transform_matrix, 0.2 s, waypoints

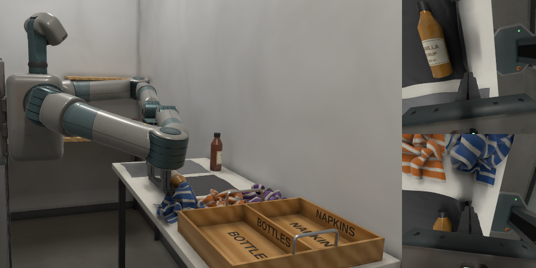R 461 -232 34, 0 0 -100, -100 3 0, 2. L 465 -29 34, 0 0 -100, -100 3 0, 2. Base. Camera 32 -1506 445, 40 90 -16, 92 -40 4
right matrix: -0.032 -0.999 0.003 0.461 -1.000 0.032 0.001 -0.232 -0.001 -0.003 -1.000 0.034; gripper: 0.002
left matrix: -0.031 -1.000 0.000 0.465 -1.000 0.031 0.000 -0.029 0.000 0.000 -1.000 0.034; gripper: 0.002
base: 0.000 0.000 0.000

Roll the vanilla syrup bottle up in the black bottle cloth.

right matrix: -0.031 -0.999 -0.017 0.478 -1.000 0.031 -0.001 -0.233 0.001 0.017 -1.000 0.056; gripper: 0.000
left matrix: -0.032 -0.999 -0.014 0.482 -0.999 0.032 0.002 -0.029 -0.002 0.014 -1.000 0.056; gripper: 0.000
base: 0.000 0.000 0.001
